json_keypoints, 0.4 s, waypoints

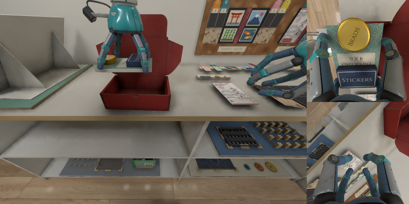R 403 -279 933, 54 24 -80, 82 5 57, 38, tips 0 -26 123, 26 0 123, 0 26 123, -26 0 123. L 484 74 960, 0 6 -100, 74 67 4, 126, tips 0 72 122, 84 0 117, 0 -79 119, -76 0 120. Base. Head 0 38. Camera 163 0 1057, 79 0 -62, 0 -100 0
{"right": {"points": [337.6, -307.2, 1029.4, 379.0, -280.1, 916.3, 426.7, -277.0, 949.5], "thumb": [0.0, -25.8, 122.8], "index": [26.0, 0.0, 123.4], "middle": [0.0, 25.8, 123.3], "ring": [-25.8, 0.0, 123.2]}, "left": {"points": [484.1, 66.3, 1079.6, 537.7, 123.2, 962.8, 430.0, 24.6, 956.8], "thumb": [0.0, 72.0, 121.9], "index": [84.2, 0.0, 117.3], "middle": [0.0, -78.7, 119.1], "ring": [-75.5, 0.0, 120.2]}, "base": [0.0, 0.0, 0.000], "head": [-0.001, 0.664]}

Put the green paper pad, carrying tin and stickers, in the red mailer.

{"right": {"points": [337.8, -308.2, 1028.7, 378.9, -279.8, 915.6, 427.2, -276.8, 949.4], "thumb": [0.0, -26.6, 123.7], "index": [26.3, 0.0, 123.5], "middle": [0.0, 26.4, 123.6], "ring": [-26.4, 0.0, 123.4]}, "left": {"points": [515.1, 48.8, 1034.9, 552.0, 86.4, 915.6, 477.1, 17.3, 914.2], "thumb": [-2.0, 65.0, 123.9], "index": [75.1, 2.0, 122.6], "middle": [-6.0, -30.7, 126.1], "ring": [-37.5, -16.0, 125.2]}, "base": [0.0, -0.1, 0.001]}
